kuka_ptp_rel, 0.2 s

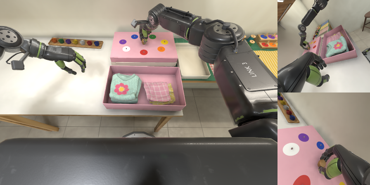R joints 87 5 -102 40 84 -43 21, 704 -32 106, 1 0 -100, 94 34 1, 19, tips 15 29 124, 23 63 125, 6 63 125, -10 42 57, -22 41 51. L joints 72 77 -77 104 122 -59 -55, 423 285 155, 0 -14 -99, -34 93 -13, 25, tips 15 -27 125, 21 -66 125, 4 -67 125, -13 -67 122, -27 -69 109. Torso joints 399. Base. Head 0 62. Camera 88 2 569, 47 0 -88, 0 -100 0

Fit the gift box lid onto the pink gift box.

R: PTP_REL {A1 0.93, A2 0.44, A3 0.40, A4 0.95, A5 -0.08, A6 -0.97, A7 0.34}
R: GRIP(3.8)
L: GRIP(24.9)
